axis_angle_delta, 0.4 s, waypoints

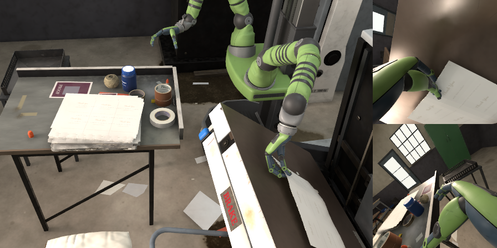R 575 -59 135, 32 86 -40, 94 -34 2, 118, tips 15 -28 141, 23 110 144, 6 110 144. L 259 987 185, -35 53 -77, -90 3 43, 0, tips 15 -35 146, 23 -47 144, 6 -47 144. Camera 780 1727 1120, -15 -74 -66, -99 16 4

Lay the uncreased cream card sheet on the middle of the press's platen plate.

right position: 0.0 0.0 0.0; rotation: 0.64 -0.77 0.02 0.1
left position: 0.2 0.0 -0.3; rotation: 0.04 -0.77 -0.64 0.7; thumb: 0.3 -1.7 -0.1; index: -0.2 1.0 -0.4; middle: 0.0 0.8 -0.4
